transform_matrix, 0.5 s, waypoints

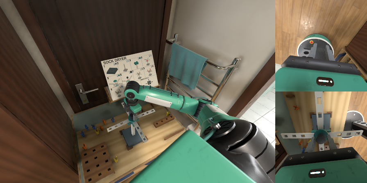R 495 -303 1059, 1 1 -100, -100 4 -1, 42. L 5 401 704, 0 0 -100, 100 3 0, 30. Base. Head -38 42. Camera 118 -52 1658, 59 -46 -66, -61 -79 0
right matrix: -0.039 -0.999 0.012 0.495 -0.999 0.039 0.014 -0.303 -0.015 -0.012 -1.000 1.059; gripper: 0.042
left matrix: -0.028 1.000 -0.002 0.005 1.000 0.028 -0.002 0.401 -0.002 -0.002 -1.000 0.704; gripper: 0.030
base: 0.000 0.000 0.000
head: -0.656 0.725

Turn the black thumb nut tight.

right matrix: 0.878 -0.479 0.002 0.495 -0.479 -0.878 0.022 -0.304 -0.009 -0.020 -1.000 1.060
head: -0.655 0.726
